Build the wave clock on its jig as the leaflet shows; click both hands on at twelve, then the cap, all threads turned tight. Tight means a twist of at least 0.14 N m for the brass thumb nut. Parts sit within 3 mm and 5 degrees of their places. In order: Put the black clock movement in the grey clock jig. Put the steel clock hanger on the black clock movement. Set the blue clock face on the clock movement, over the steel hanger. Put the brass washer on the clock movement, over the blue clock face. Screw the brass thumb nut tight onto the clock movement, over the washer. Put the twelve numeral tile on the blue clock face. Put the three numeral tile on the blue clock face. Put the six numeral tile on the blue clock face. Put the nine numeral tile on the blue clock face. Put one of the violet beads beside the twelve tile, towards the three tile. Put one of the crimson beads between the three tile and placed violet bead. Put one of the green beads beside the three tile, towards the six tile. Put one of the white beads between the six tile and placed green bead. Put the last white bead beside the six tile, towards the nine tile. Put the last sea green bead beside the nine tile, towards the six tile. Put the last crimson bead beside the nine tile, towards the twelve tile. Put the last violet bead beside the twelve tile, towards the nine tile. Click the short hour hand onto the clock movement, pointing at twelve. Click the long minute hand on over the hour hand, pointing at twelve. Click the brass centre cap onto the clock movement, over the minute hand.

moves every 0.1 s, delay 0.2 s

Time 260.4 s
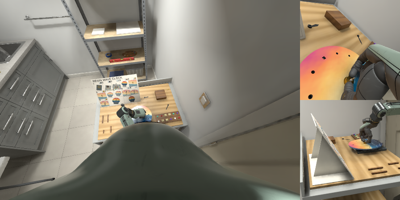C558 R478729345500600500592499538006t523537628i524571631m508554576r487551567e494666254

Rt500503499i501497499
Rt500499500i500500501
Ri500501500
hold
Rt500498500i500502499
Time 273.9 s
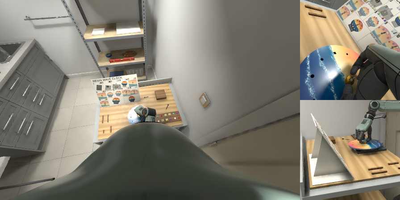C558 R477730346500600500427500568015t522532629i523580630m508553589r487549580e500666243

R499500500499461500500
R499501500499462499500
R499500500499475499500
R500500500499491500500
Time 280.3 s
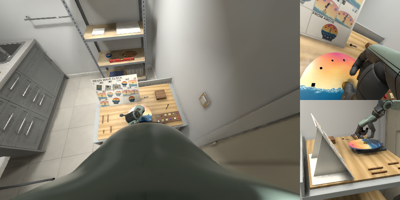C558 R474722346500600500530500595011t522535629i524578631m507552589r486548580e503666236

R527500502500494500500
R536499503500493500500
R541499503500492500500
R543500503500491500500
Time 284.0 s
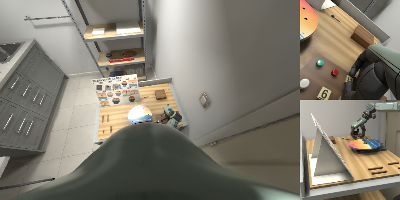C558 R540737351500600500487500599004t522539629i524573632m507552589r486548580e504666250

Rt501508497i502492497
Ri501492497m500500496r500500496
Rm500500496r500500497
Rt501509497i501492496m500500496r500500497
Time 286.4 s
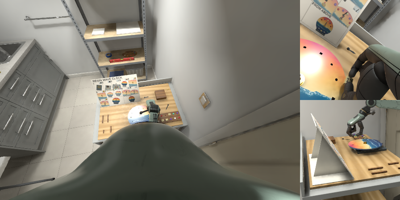C558 R497724362501600499488501599005t523538629i524571631m508553576r486551568e500666247

R462500509
R475500506
R490499503
R499500500
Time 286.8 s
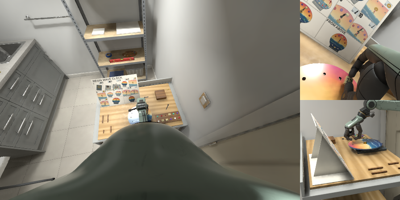C558 R476724367501600499488501599005t523538629i524571631m508553576r486551568e499666252

hold
hold
R501505500500501500500
R501510500
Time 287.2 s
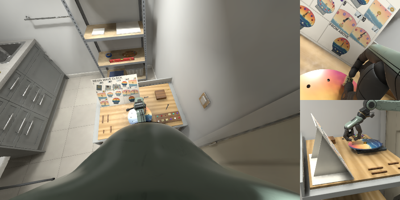C558 R473724367500600500488500599005t523538629i524571631m508553576r486551568e498666254

R501509500
R501506500
R500503500
hold
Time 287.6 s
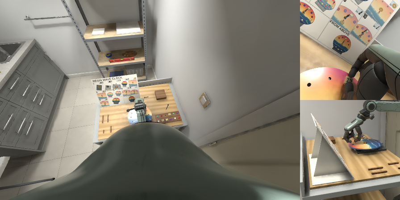C558 R474727367500600500489500599005t523538629i524571631m508553576r486551568e498666254

hold
R500502500t500507497i501494498r500501500
R500503500t500502499i500498499
R500502500t500499500i500501500r500499500
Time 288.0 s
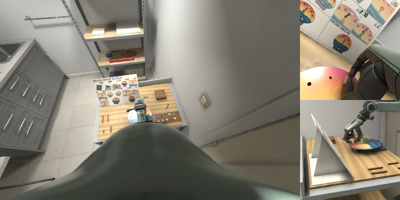C558 R474728367500600500489500599005t523538629i524571631m508553576r486551568e498666254

Rr500499500
Rt500498500i500501500
R500499500t500497500i499504500m500499503r500499503
R500491500t500496500i499506500m500499507r500499506
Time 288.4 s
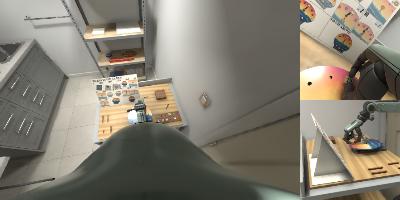C558 R474729367500600500489500599006t523537629i524572631m508553576r486550568e498666254

R503484499t500498500m500501508r500500508
R517487493m500500507r500499507
R533495486500499500500t500501500m500500507r500499506
R543501482r500499504
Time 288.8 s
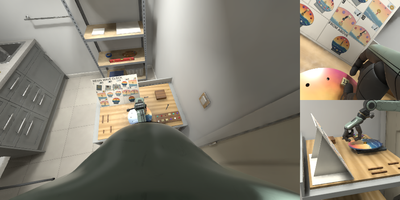C558 R475724367500600500489500599012t523534629i523578631m508553583r486549574e498666253

R547505481500499500500m500500504
R548506481
R548506481500499499500
R548506480500498499500
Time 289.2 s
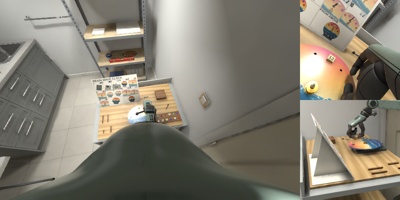C558 R494725359500600500487500599011t522535629i523578631m508553589r486548579e500666245

R547506480
R548506480499499499500
R548507481499499499500
R547507481499499499500
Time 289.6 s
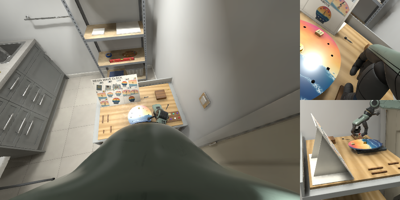C558 R516727350500600501485499599011t522535629i523578631m508553590r486548579e499666239

R546506482499499499500
R540504485499499499500
R530504488
R516502493
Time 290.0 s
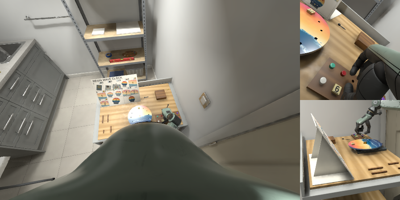C558 R537730342500600501483499599011t522535629i523578631m508553590r486548579e498666241

hold
hold
hold
hold
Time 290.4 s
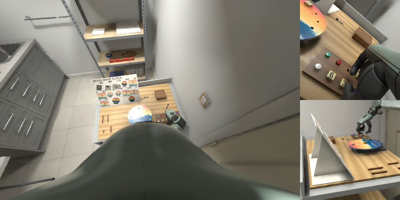C558 R542731339500600500483500599011t522535629i523578631m508553590r486548579e499666243

hold
hold
R500500501
hold
hold
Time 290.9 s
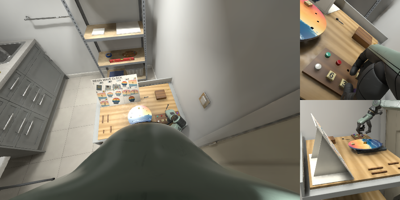C558 R542731339500600500483500599011t522535629i523578631m508553590r486548579e499666243

hold
R500510500500502500500
R500519500500504500500
R500519500501503500500
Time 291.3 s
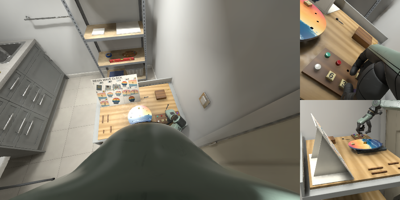C558 R543731339500600500483500599011t522535629i523578631m508553590r486548579e499666243

R500514500501502500500
R500508500
R500502500
hold
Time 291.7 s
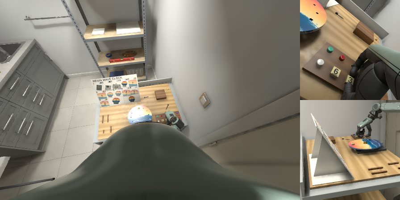C558 R542739339500600500488500599011t522535629i523578631m508553590r486548579e499666243

hold
Rt500501500i500498500
Rt500505500i501495500
hold
Ri501495500
Rt500498500i499500500
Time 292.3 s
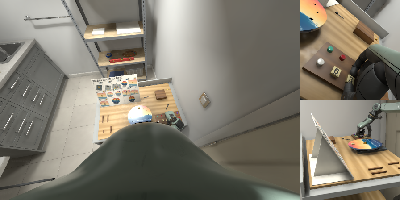C558 R543739339500600500488500599008t522537629i524575631m508553590r486548579e499666243

Rt500501498i500497498m500500499
Rt501504497i501495497m500499496r500500497
Rt501508496i502493496r500500496
Rt501507497i501494497m500500496
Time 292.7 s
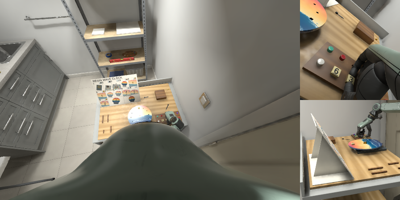C558 R543739339500600500488500599007t522537629i524573630m508553589r486548579e499666243

Ri501493498m500500496r500500497
Rm500500496r500500497
Rt500507498m500500496r500500497
Ri501493497m500500496r500501497
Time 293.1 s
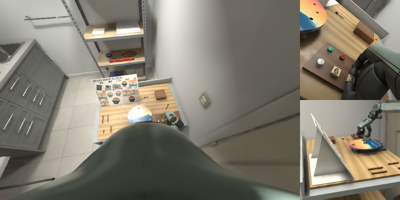C558 R543739339500600500488500599005t523538628i524572630m508552584r486548575e499666243

R500499500m500500496r500501497
R500496500
R500492500m500501497r500501497
R500489500
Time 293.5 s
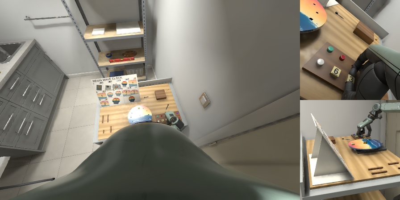C558 R543738339500600500488500599005t522538628i524572630m508552579r486549571e499666243

R499485500
R496476501m500501499r500502499
R489470502
R472479506
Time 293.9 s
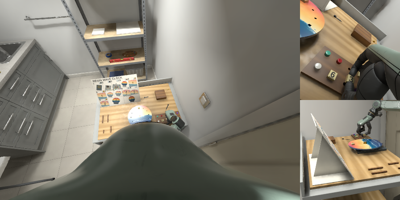C558 R542732339500600500488500599005t522538628i524572630m508553576r486550568e499666242

R455493511
R448500513
R447500513500501501500
R448500513
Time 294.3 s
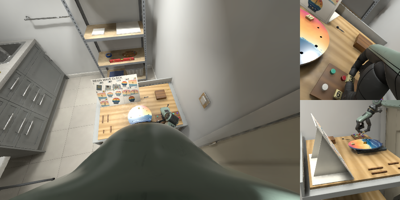C558 R528725343501600500488500599006t522538628i524572630m508554576r486552568e497666238

R450500512
R457501510
R467501508
R482500504
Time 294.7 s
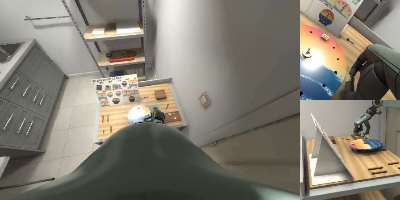C558 R505725348501600499489501599006t522538628i524572630m508554576r486552568e498666234

hold
R500500500
hold
R500501500
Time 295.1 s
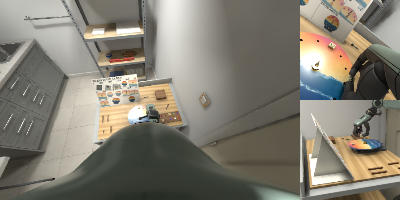C558 R499725350500600500489500599006t522538628i524572630m508554576r486552568e499666235

R500505501
R500510500500501500500
R500510500
R500507500
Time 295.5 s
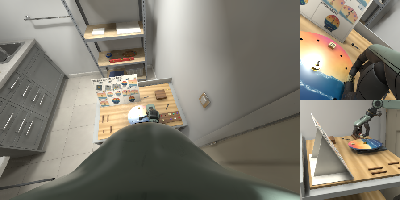C558 R499727350500600500489500599006t522538628i524572630m508554576r486552568e499666235

hold
R500501500
hold
hold
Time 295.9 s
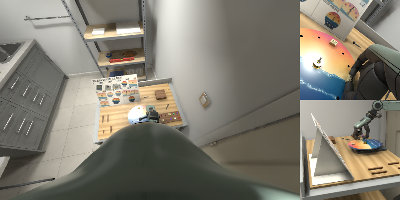C558 R498729350500600500489500599006t522538628i524572630m508554576r486552568e499666235

R500501500t501505498i501494497
R500503500t500502499i500498499
Rt500499500i500501500
hold
Rt500499500i500501500
